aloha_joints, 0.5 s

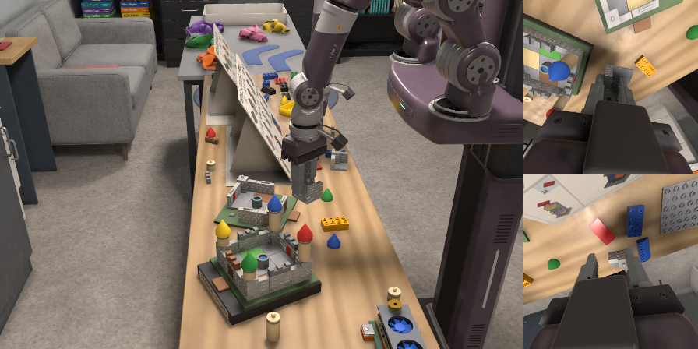R joints -8 22 46 109 -1 4 21, 328 -152 114, 0 0 -100, -21 -98 0, 48. L joints 8 25 34 101 -1 21 -57, 406 236 161, 0 1 -100, -77 -64 0, 25. Torso joints 805. Base. Camera 523 1288 770, -2 -87 -48, -100 2 0
[0.133, 0.433, 0.587, 1.760, -0.019, 0.362, -0.996, 0.27, -0.140, 0.377, 0.799, 1.900, -0.021, 0.069, 0.375, 0.51, 0.805, 0.000, 0.000, 0.000]

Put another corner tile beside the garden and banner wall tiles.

[0.132, 0.432, 0.587, 1.760, -0.019, 0.362, -0.996, 0.00, -0.139, 0.377, 0.799, 1.900, -0.022, 0.070, 0.376, 0.51, 0.805, -0.005, 0.041, -0.236]
